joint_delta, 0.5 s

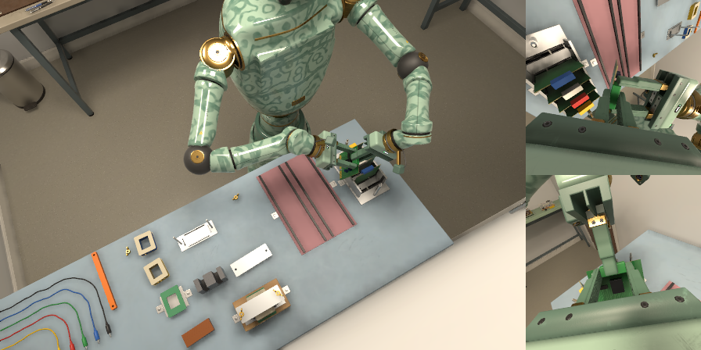R joints 73 44 -86 122 41 -39 55, 482 -12 179, 52 73 -45, 81 -58 1, 43. L joints 76 15 -61 71 138 -114 56, 490 3 181, -35 -51 -79, -46 -64 62, 13. Torso joints 362. Base. Camera 809 -456 1175, -39 16 -91, 50 86 -7

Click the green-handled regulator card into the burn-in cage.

R499500500500499500501515 L500500500500500500500487 B500500500
